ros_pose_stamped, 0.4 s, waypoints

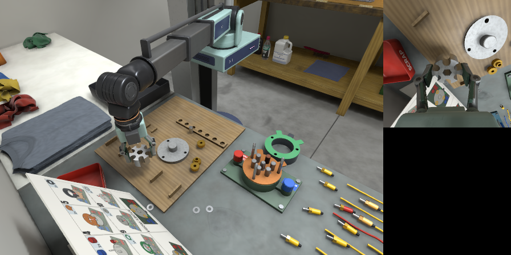R 335 -784 87, 0 1 -100, 50 87 1, 61. Camera 762 -977 581, -53 51 -68, 73 68 -6
pose: {position: {x: 0.3346, y: -0.7845, z: 0.0868}, orientation: {x: -0.258, y: -0.966, z: -0.004, w: 0.002}}
gripper: {position: 0.0613}

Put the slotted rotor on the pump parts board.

pose: {position: {x: 0.3321, y: -0.7860, z: 0.0347}, orientation: {x: -0.258, y: -0.966, z: -0.002, w: 0.003}}
gripper: {position: 0.0525}
